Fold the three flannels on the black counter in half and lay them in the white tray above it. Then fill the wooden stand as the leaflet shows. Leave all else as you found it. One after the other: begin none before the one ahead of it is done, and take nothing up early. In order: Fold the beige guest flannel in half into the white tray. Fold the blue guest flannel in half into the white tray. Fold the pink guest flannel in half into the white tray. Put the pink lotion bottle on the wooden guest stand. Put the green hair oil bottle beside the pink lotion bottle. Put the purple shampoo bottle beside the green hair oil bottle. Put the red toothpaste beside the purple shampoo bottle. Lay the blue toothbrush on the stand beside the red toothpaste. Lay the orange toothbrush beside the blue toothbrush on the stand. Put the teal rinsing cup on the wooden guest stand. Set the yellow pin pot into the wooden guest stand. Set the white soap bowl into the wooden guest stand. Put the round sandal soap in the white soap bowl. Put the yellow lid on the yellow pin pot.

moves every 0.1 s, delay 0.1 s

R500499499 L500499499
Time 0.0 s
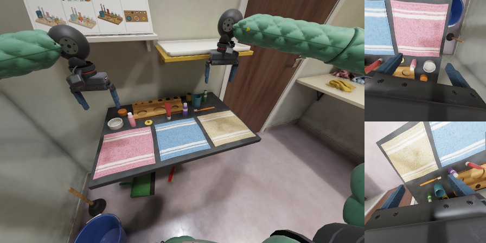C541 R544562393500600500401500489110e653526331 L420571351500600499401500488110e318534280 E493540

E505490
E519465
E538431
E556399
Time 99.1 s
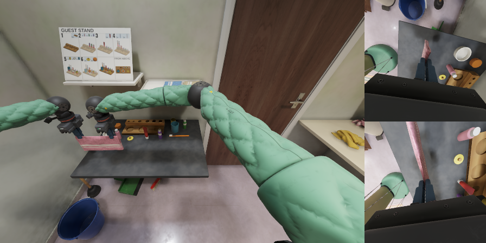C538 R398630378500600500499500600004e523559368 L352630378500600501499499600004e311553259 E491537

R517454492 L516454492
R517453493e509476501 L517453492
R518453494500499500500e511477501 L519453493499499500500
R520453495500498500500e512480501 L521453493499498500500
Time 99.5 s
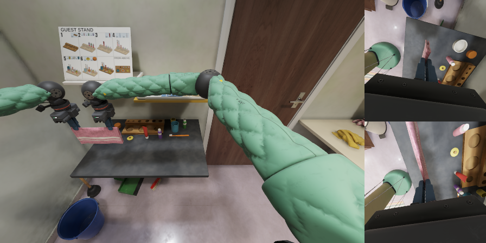C538 R404610375500600500499500600004e530547369 L358610375500600501499499600004e311547256 E491537

R523455498499497500500e514483501 L524454494500497500500
R525454501499496500500 L526454495500496500500
R527454503500495499500 L527454495500495500500
R527455503500495499500 L528456495499495500500
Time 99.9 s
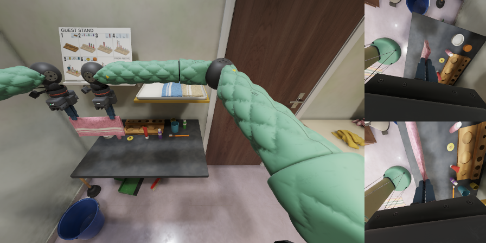C538 R414590376500600500493500600004e542535370 L369590373500600500493500600004e312540259 E491537

R527454503500495500500 L528453495500495500500
R525457503500495500500 L526457495500495500500e508484516
R517472501 L518471496
R507489499
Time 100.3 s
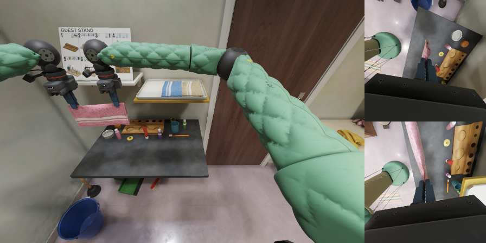C538 R423574377500600500487500599004e549528370 L378574371500600501488499599004e314535262 E491537

hold
hold
L501499499500499500500
hold
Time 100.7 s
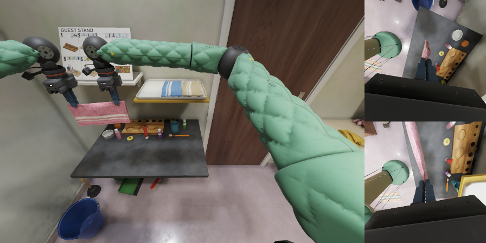C538 R424574377501600500487500599004e550527370 L378574371500600500487500599004e314534263 E491537

hold
R503498499
hold
R501499499
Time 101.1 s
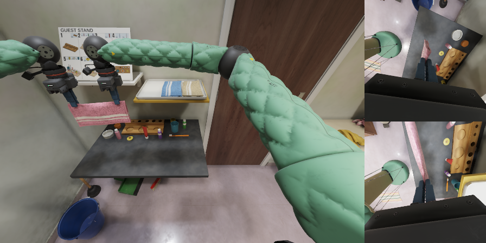C538 R424573377500600500487500599004e550527370 L378573371500600500487500599004e314534263 E491537

hold
hold
R513480500500497500500 L513480498500498500500
R523462503500495500500 L524462496500495500500
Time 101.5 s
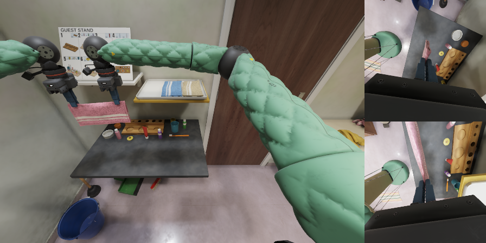C538 R424573377501600500487500599004e550527370 L378573371500600500486500599004e314534263 E491537

R530454506500494501500 L532454495500494501500e511479519
R529460507500492500500 L532458496500493501500
R526466512501490500500 L531466499501490500500
R524473518502488500500 L530473501502487500500
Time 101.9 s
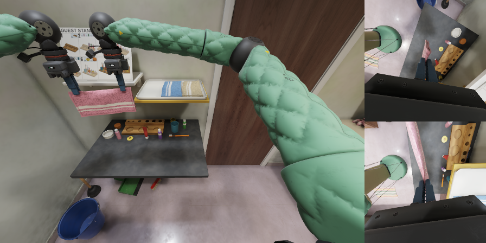C538 R435556380500600500477500597004e559521369 L390556370499600501477499597004e317526268 E491537

R523478525503486500500 L532478503502485500500
R524482528503484500500 L535482504503484500500e515483522
R525484530503483501500 L537484505503483501500
R524485529503483502500 L536484506503483501500
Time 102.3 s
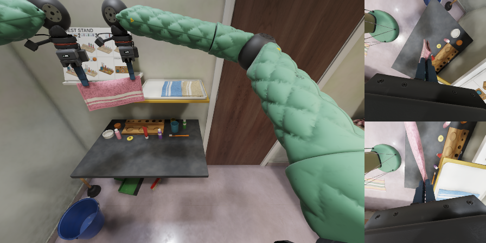C538 R445548391499600504457496590004e567518368 L404548371498600504456496590004e323519275 E491537

R520488530503483502500 L533488509503484501500
R514491533504483502500 L529491512504483501500
R507496535504484502500 L524495515504484502500e520487525
R503497536504484502500 L521497518504484503500e522486526
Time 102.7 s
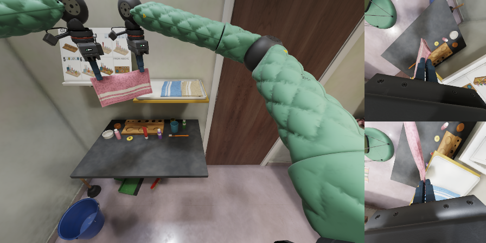C538 R451544405494600507436491576004e572520367 L416544376495600508436491576004e329512284 E491537

R501498537505483503500 L521498521504483503500e524488528
R502499538505483504500 L522499521504483503500e525490529
R503500538504484504500 L522499521504484504500e525491528
R501499538504484504500 L521499522505484504500e527491529
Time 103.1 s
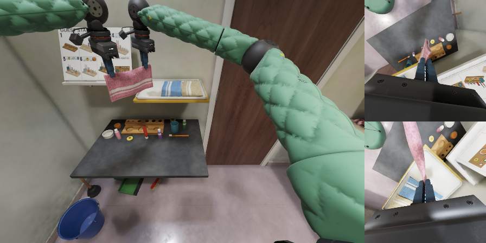C538 R451544421488599511420484558004e572522368 L425544385488599510420484558004e338506293 E491537

R497500538504484504500 L519500524504484504500e528492529
R492500537504484505500 L515500526504484504500
R489502538504483505500 L513502528503484505500
R487503539504483505500 L512503530503483505500
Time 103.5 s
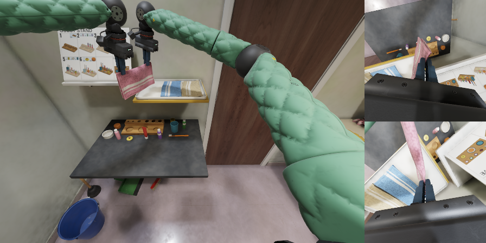C538 R449545438479597511410477537004e566526369 L431545396479597512410477537004e348501302 E491537

R486504538503484506500 L511503531503484505500
R486505538503485506500 L510505531503485505500e536498531
R486507536502487505500 L509507531503486506500e536500530
R485509534502487505500 L507508531502487505500e535504530
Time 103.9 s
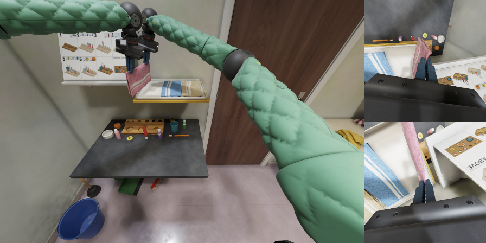C538 R443547454470595509406469515004e555530370 L435547409470595509406469515004e361498312 E491537

R487510528502489504500 L504510527502490504500e530509527
R489510524502492503500 L502509523502492503500e527510525
R493507515501495502500 L502507516501494503500
R496503507501496502500 L502503509
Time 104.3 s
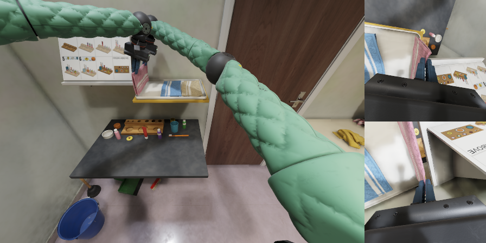C538 R437552467464593505407464502004e538532368 L436552420464593506407464502004e371499320 E491537

R500501501 L502500503500498501500
hold
hold
L502499499
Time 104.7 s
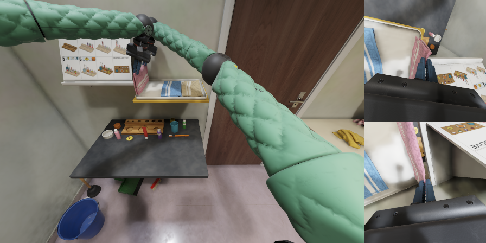C538 R437553468463593505407463499004e534532367 L436553422463593505407463499004e374499322 E491537

hold
hold
hold
hold
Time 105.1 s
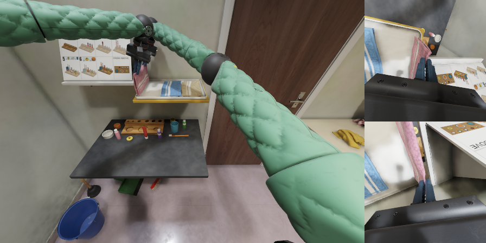C538 R436553468463593505407463499004e534532367 L436553423463593504407463499004e374499323 E491537

L502498498
hold
hold
hold
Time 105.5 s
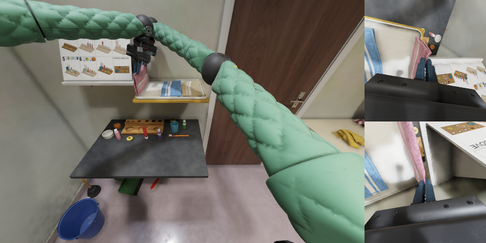C538 R436553468463593505407463499004e534532367 L436553422463593505407463499004e374499323 E491537

hold
hold
hold
hold
R501499497 L501499498
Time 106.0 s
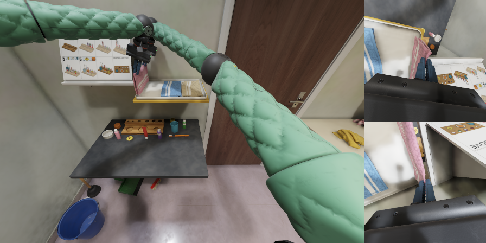C538 R436553468463593505407463499004e534532367 L436553422463593505407463499004e374499323 E491537

R500500497 L500501499501500501500
R500503497500500501500 L499503499
R500505498 L499505499500500501500
R502507498500500502500 L502507499
